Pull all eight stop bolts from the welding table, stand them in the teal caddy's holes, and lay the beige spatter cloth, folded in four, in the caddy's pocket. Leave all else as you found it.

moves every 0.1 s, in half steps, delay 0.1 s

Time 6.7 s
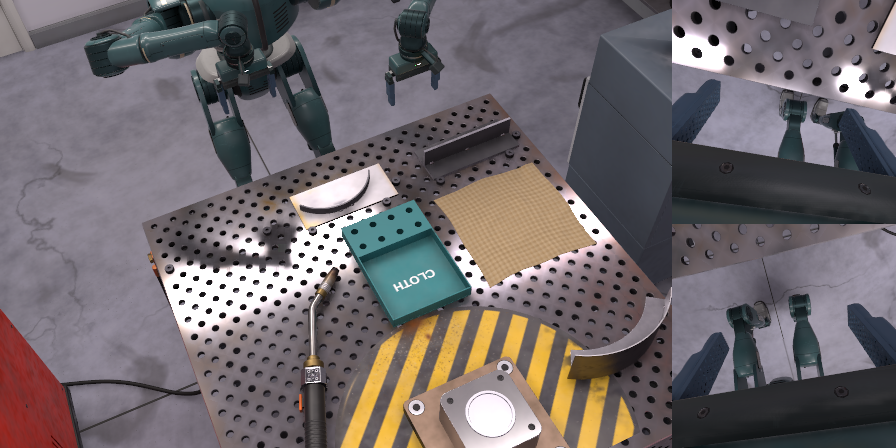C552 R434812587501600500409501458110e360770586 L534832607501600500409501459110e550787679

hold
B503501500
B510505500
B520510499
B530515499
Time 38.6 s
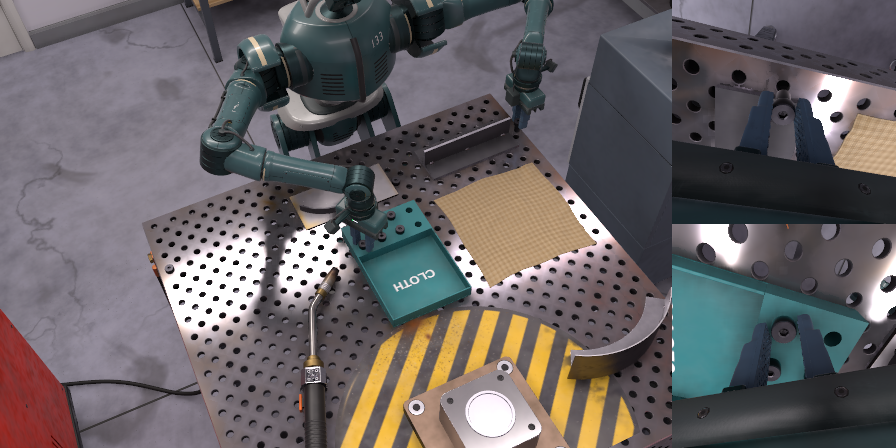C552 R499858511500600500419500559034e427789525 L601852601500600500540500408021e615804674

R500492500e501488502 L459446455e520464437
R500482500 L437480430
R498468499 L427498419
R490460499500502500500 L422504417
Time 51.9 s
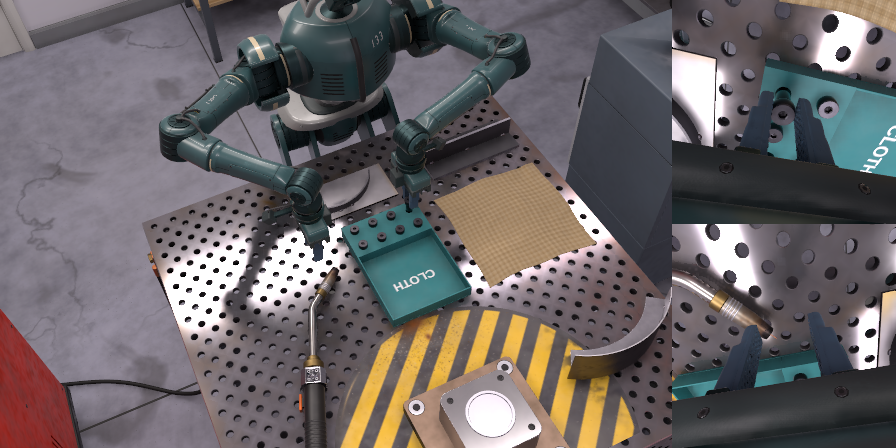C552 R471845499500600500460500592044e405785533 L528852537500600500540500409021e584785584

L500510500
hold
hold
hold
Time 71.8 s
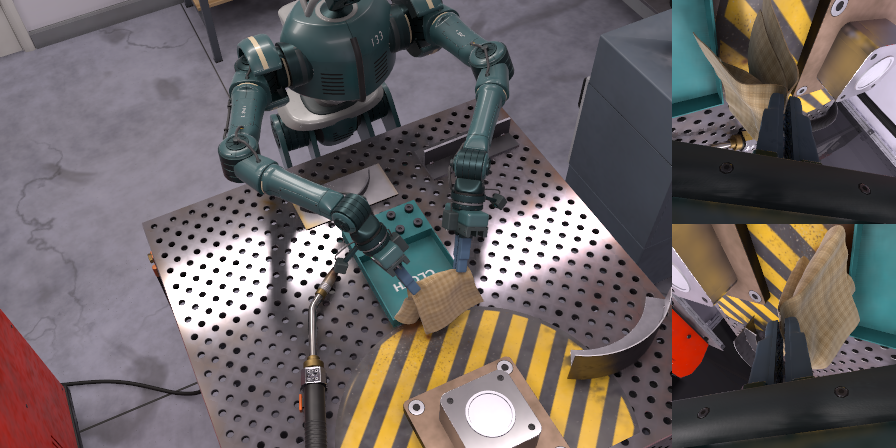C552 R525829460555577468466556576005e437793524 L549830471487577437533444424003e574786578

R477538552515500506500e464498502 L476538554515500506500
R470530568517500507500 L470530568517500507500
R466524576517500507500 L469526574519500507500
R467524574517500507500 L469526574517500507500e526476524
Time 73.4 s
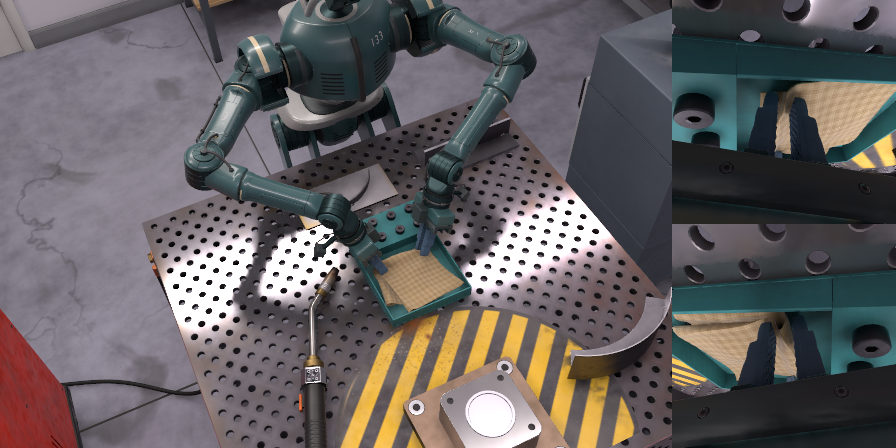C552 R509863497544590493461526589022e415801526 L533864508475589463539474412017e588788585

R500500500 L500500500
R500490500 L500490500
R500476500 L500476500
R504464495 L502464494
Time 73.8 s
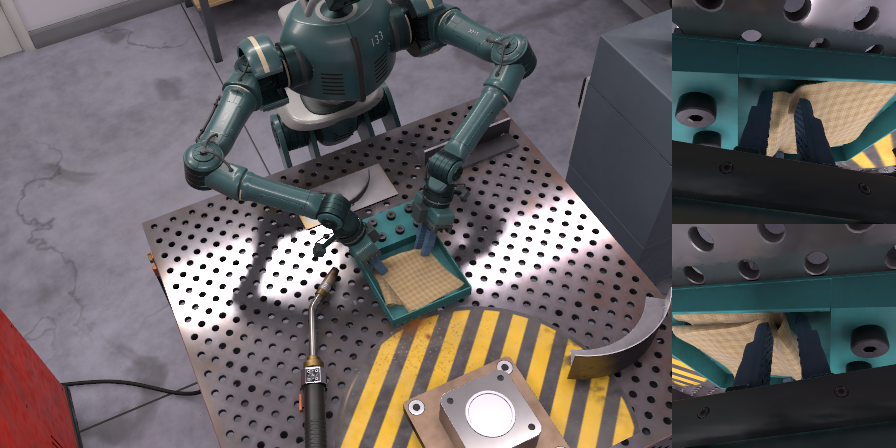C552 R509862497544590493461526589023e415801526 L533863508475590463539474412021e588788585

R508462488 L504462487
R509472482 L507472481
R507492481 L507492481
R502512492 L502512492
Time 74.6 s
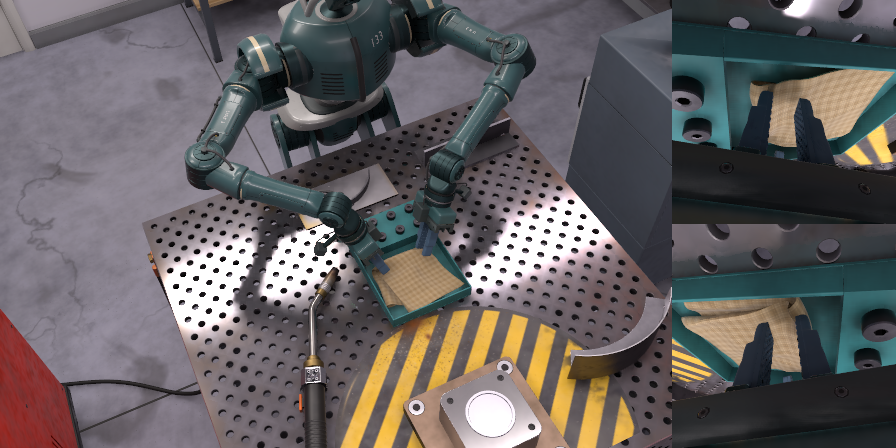C552 R509860496544590493461526588022e416800526 L533861507475590463539474412021e587788585

R496490507 L498488508e501486504
R496470501 L501472502
R496462499500500500540 L504462501500500500540
R486444498500500500540e490472506 L510444509500500500540
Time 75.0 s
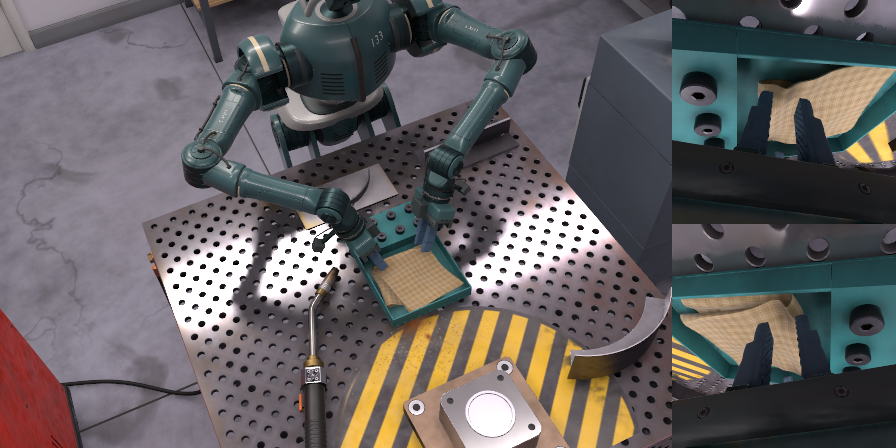C552 R508857497544590493461526589023e415800527 L533858508475589463539474412021e588785586

R473422501500500500540e476464512 L517424521500500500540
R450420507500500500540 L527420543502500501538
R429434517502500501540 L534432564
R416450524502500501540 L538448579
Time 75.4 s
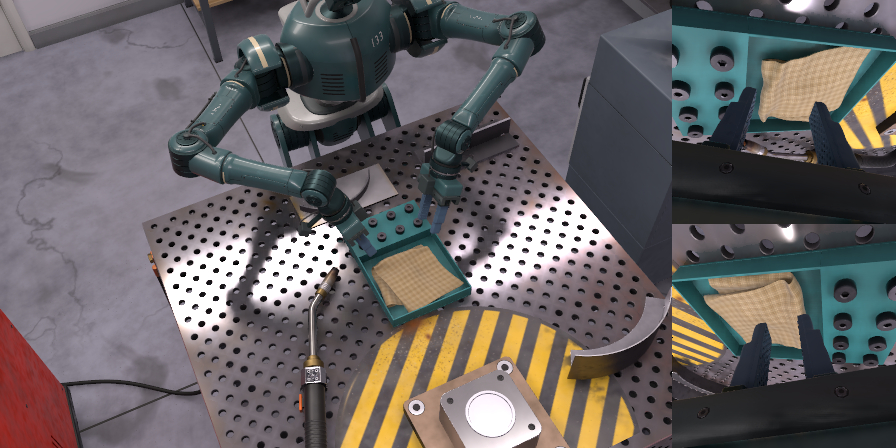C552 R500842498544590493461526588031e409794529 L537843515475589463539474412055e592778593

R411454527500498500535 L539454584
R423462524 L533464574e539476569
R443474519 L524474555
R468486510 L514488531
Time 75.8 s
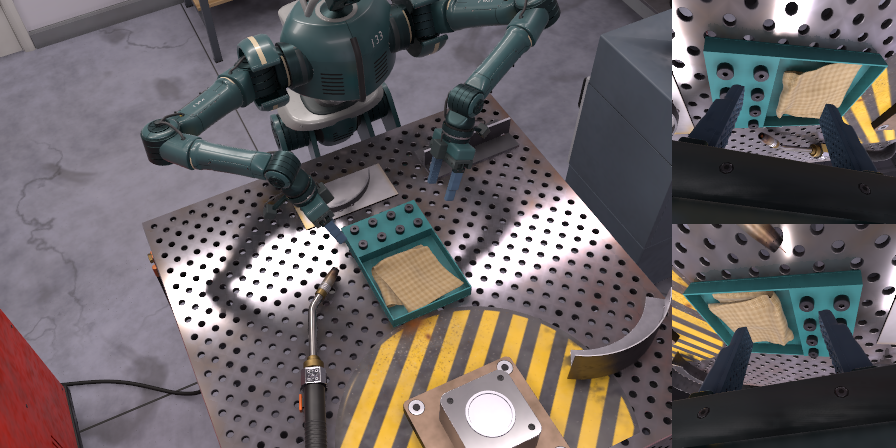C552 R484833504544589493461526588067e393793538 L545834531475589462539474412070e603772608

hold
L501500502
hold
R500500500502500501460
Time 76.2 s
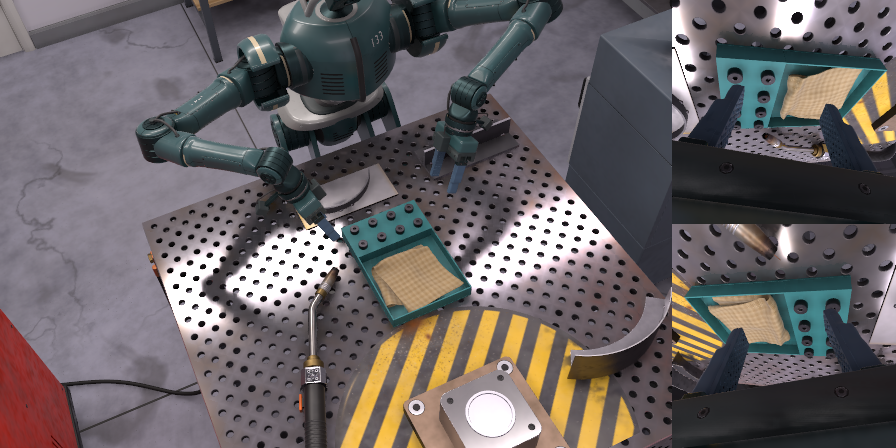C552 R481832504544590493461526588070e390793540 L546833533475590463539474412070e604771612

R505502497499496502460
R513506491497490503460
R523510484494480507460
R534514474491472510460
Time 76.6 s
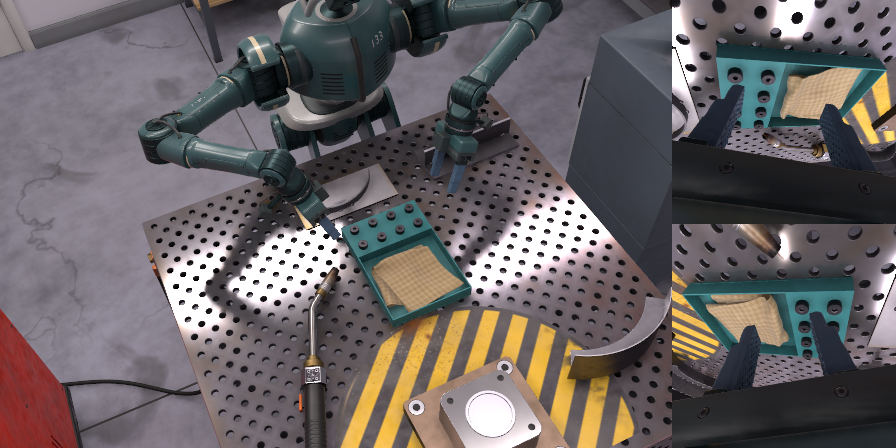C552 R483833503542591495453526584038e394793538 L546833533475590463539474412070e604771612

R542516470490466512462
R542516468490464512500
R542516470488464511500
R542516470489464509500e563490474
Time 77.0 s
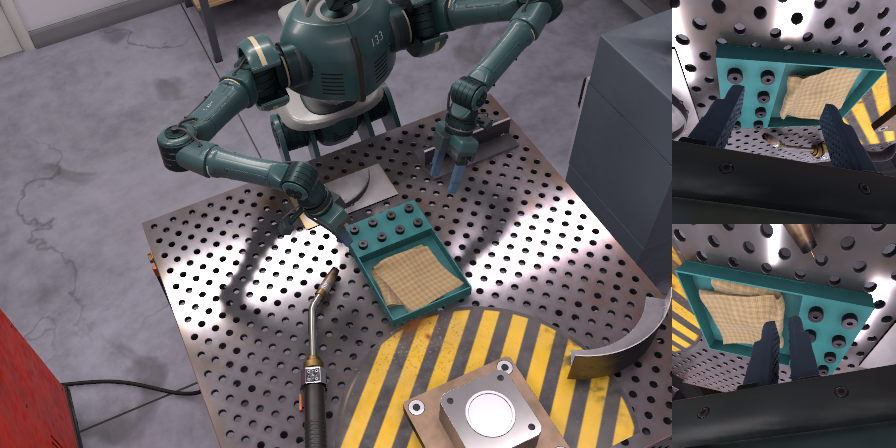C552 R492836496535594498431527567002e406792531 L546833533475590463539474412070e604771612

R542516468488464511500
R543514466488464511500
R542516468488464511500
R542516468490464512500
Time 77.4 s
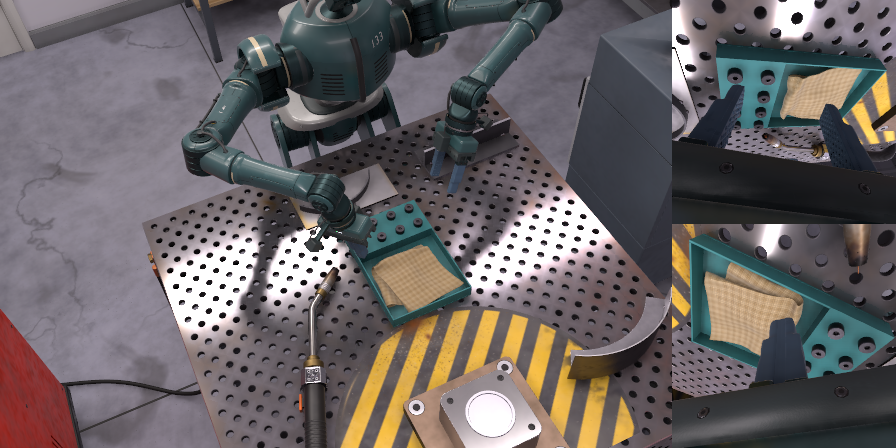C552 R501840490528596499414525545000e421791526 L546833533475590463539474412070e604771612

R542516468490464512500
R542514468488464511500
R543514466488464511500
R543516466488464511500
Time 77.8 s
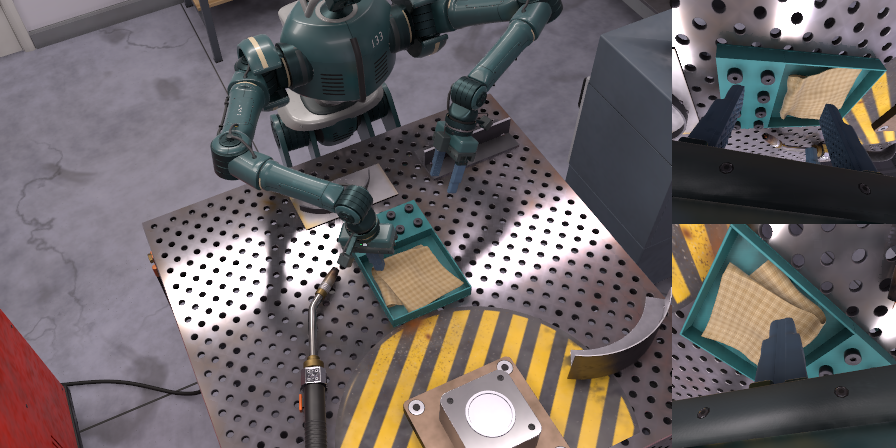C552 R509843484520598499404520521000e433792524 L546833533475590463539474412070e604771612

R543516466488464511500
R543516466488462511500
R542514468488464511500
R543514466488464511500
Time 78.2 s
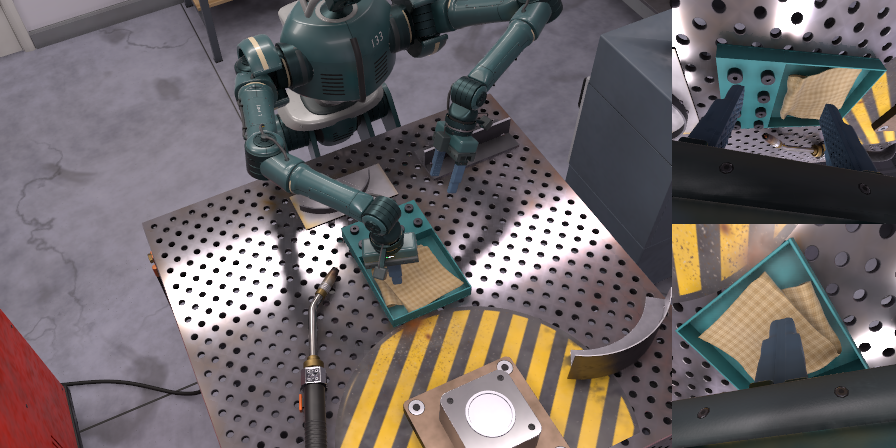C552 R518846477513599496401513494000e450794525 L546833533475590463539474412070e604771612

R540518470488464511500
R532528476488464511500
R519530485491468510500
R508530492494476507500
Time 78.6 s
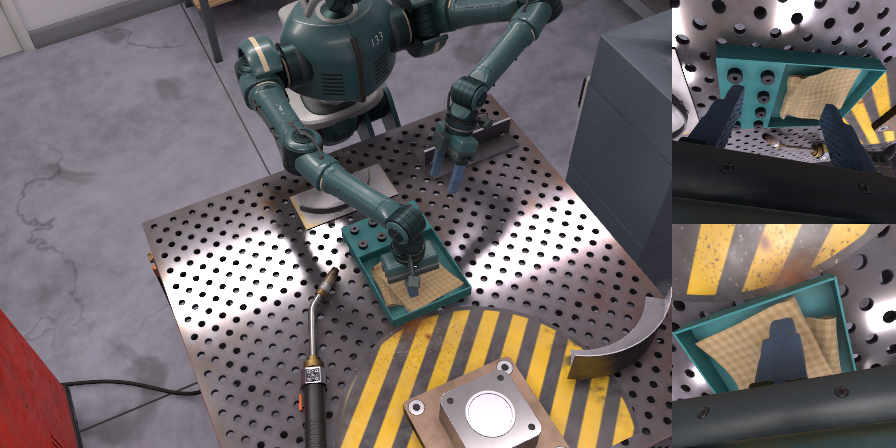C552 R526851471506599491405503468000e469797530 L546833533475590463539474412070e604771612

R501522496495486503500
R499514498
hold
R502502501
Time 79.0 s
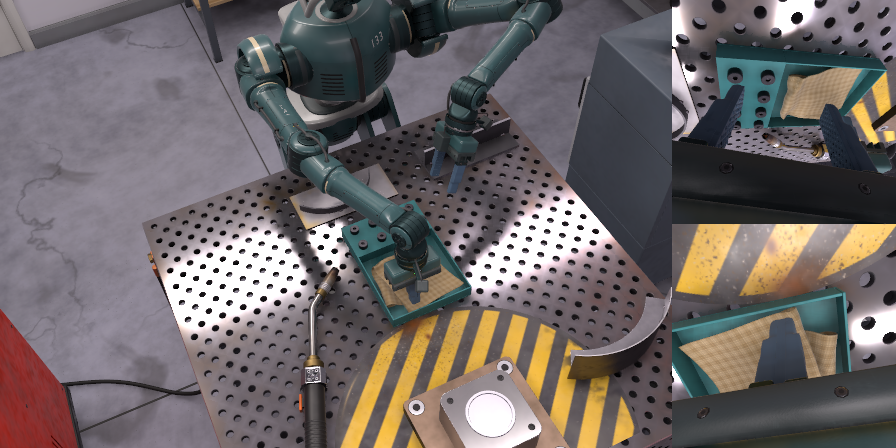C552 R526855470505599489409500459000e472800531 L546833533475590463539474412070e604771612

hold
hold
R500502500
R499514502
R499526502
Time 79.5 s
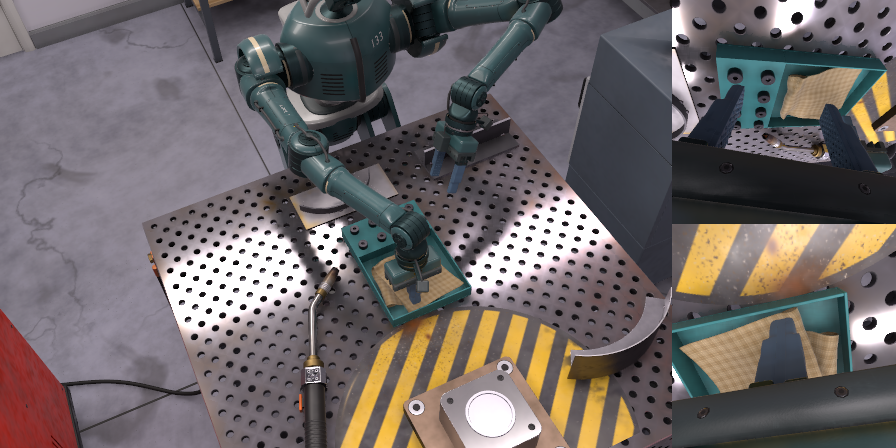C552 R526856470505599489409500459000e471801531 L546833533475590463539474412070e604772612

R499534502
R499534502
R499528502
R500520500
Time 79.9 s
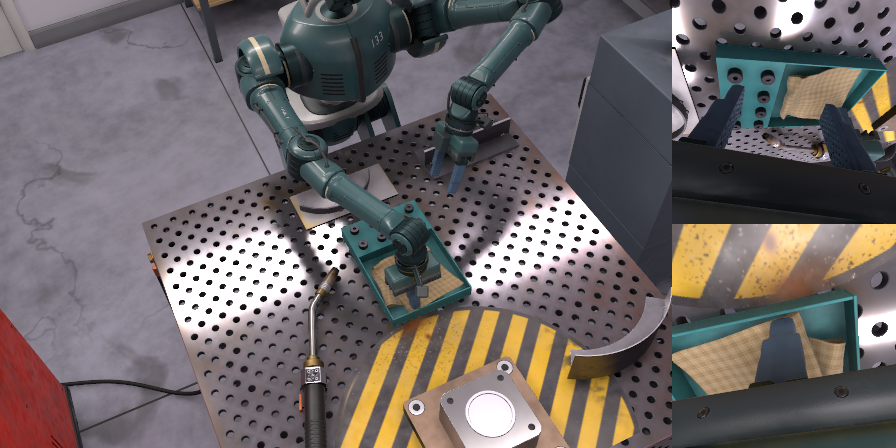C552 R526862471505599489409500460000e471803530 L546833533475590463539474412070e604772612

R500514500
R500508500
R494504498
R488504499
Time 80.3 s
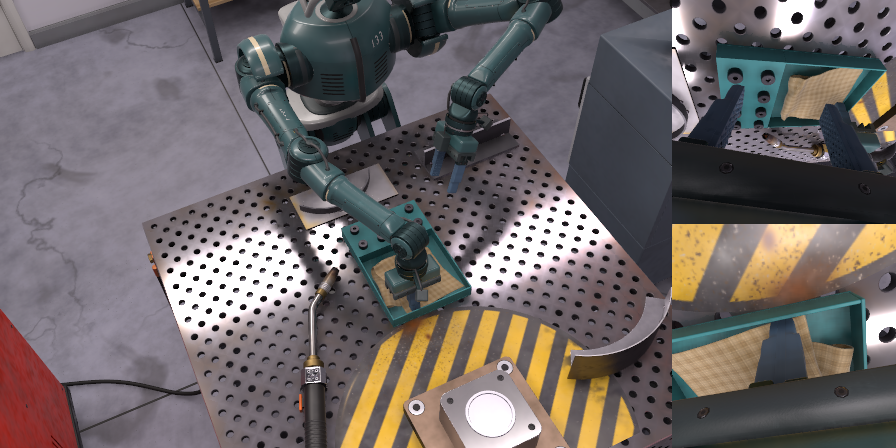C552 R526864471505599489409500460000e471805530 L546833533475590463539474412070e604771612

R480504496
R476504497
R472504496
R470504496
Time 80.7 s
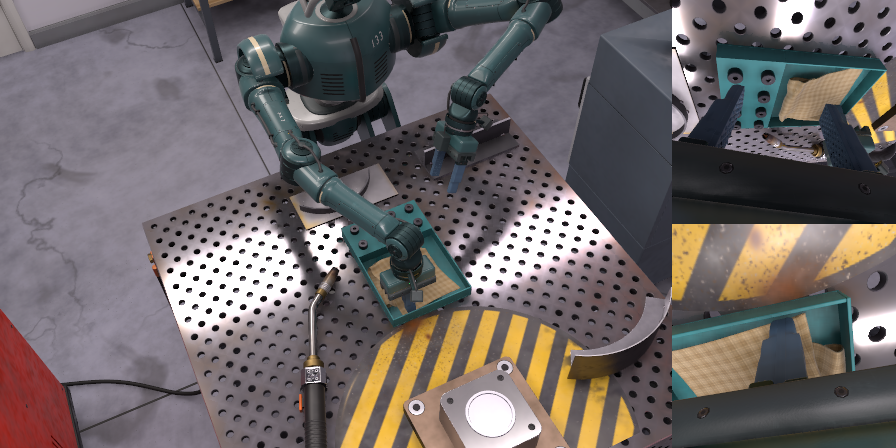C552 R523864471505599489409500460000e466804528 L546833533475590463539474412070e604772612

R474504497
R478504498
R484504498
R488504499
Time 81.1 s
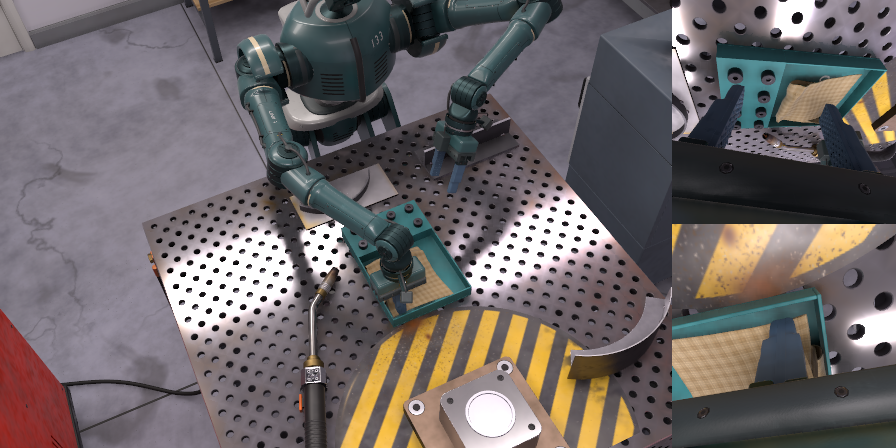C552 R518864470505599489409500460000e459803526 L546833533475590463539474412070e604772612

R492498498
R496490499
R500474500
R499456502500500500540
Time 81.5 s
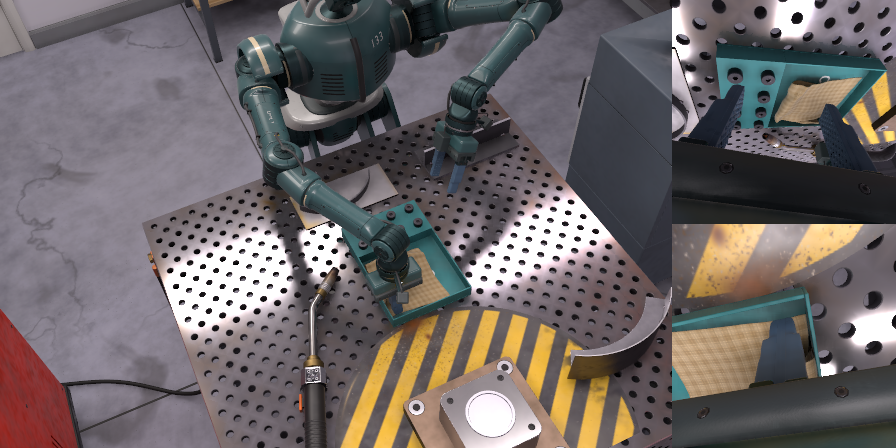C552 R516864470505599489409500460000e458803526 L546833533475590463539475412070e604772612

R488432505500500500540
R474418509500500500540
R448424521500500500540
R426442533502500501540
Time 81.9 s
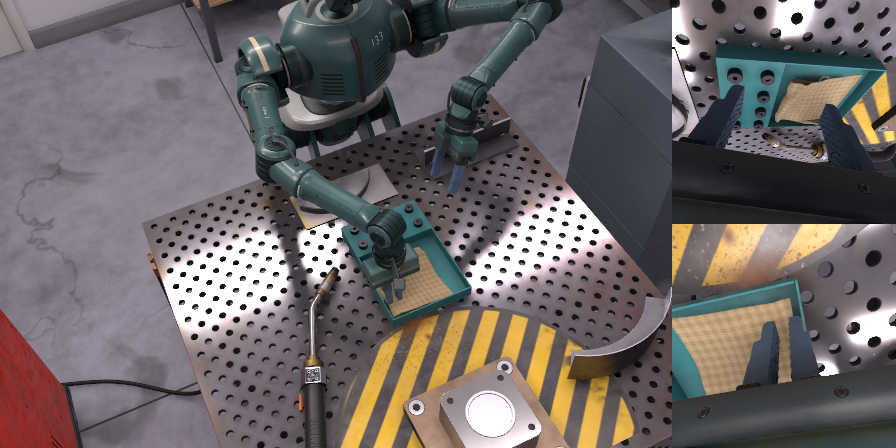C552 R513849471505599488409500459020e449793525 L546833533475590463539474412070e604772612

R412450538502500501540e390460500
R417454537502500501536
R435464531
R455478520
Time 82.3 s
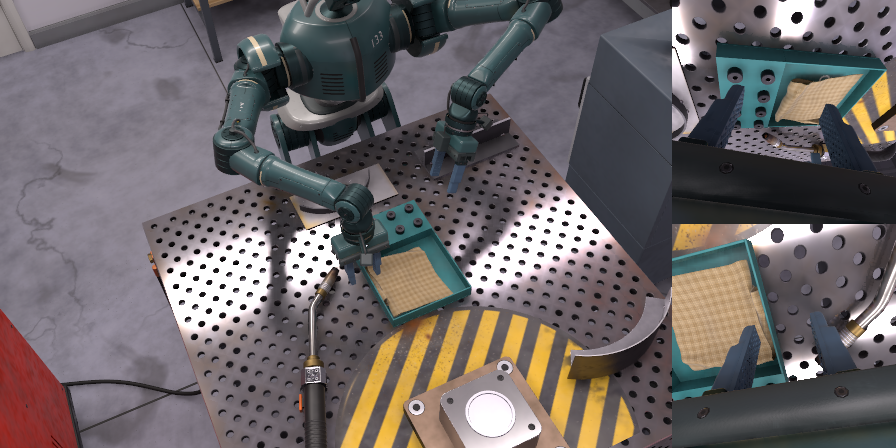C552 R498839478505599488409500459052e432787525 L546833533475590463539474412070e604771612

R476490510
hold
hold
hold
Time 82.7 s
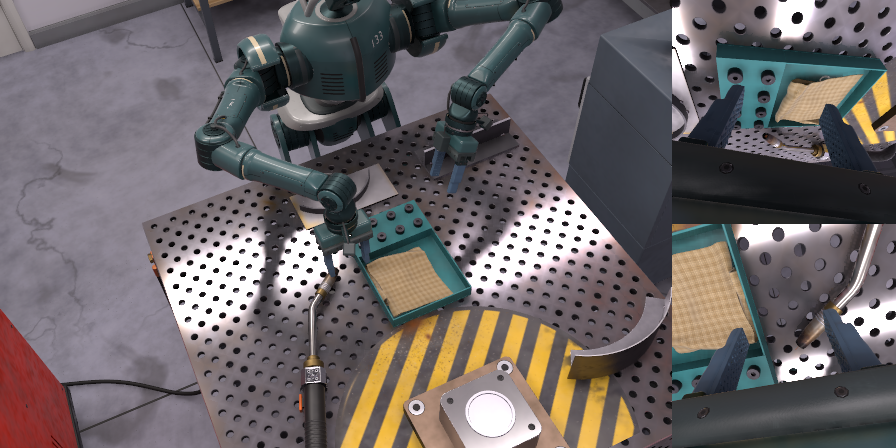C552 R492836481505599489409500459070e425786526 L546833533475590463539475412070e604771612

hold
hold
hold
hold
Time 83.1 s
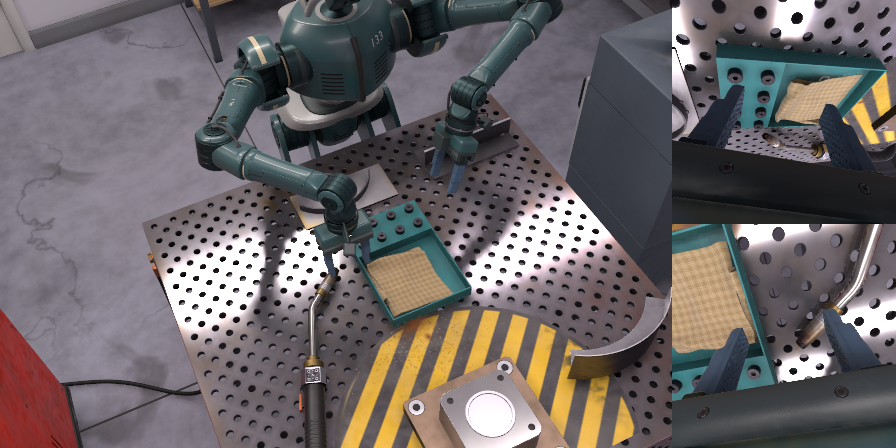C552 R492836481505599489409500459070e425786526 L546833533475590463539474412070e604771612

hold
hold
hold
hold
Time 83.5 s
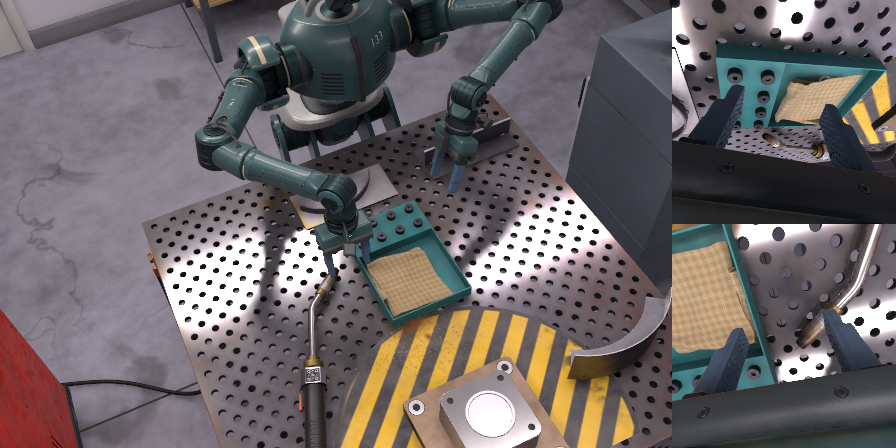C552 R492836481505599489409500459070e425786526 L546833533475590463539474412070e604771612

done
